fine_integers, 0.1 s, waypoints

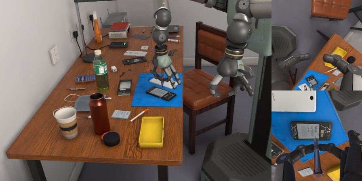R 493 -146 89, -1 0 -100, -50 86 0, 5, tips 0 -13 129, 23 81 144, 0 10 131, -23 81 144. L 473 287 217, 18 1 -98, 98 -2 18, 26, tips 0 23 129, 23 -102 129, 0 -21 131, -23 -102 129. Base. Camera 1066 996 770, -30 -81 -49, -92 39 -8
49327,-14585,8879,8189,-30219,6,498,0,-1276,12874,2303,8101,14427,0,992,13093,-2303,8102,14427,47337,28730,21695,21481,21089,2074,2612,0,2308,12910,2303,-10236,12906,0,-2074,13113,-2303,-10232,12927,0,0,0

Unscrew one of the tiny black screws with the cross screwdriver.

49516,-13895,8709,1104,-31280,30,0,0,839,11356,2303,8152,14386,0,-2407,9695,-2303,8152,14387,47303,28745,21707,21434,21089,1915,2654,0,2361,12916,2303,-10206,12906,0,-2085,13104,-2303,-10236,12925,5,-1,1
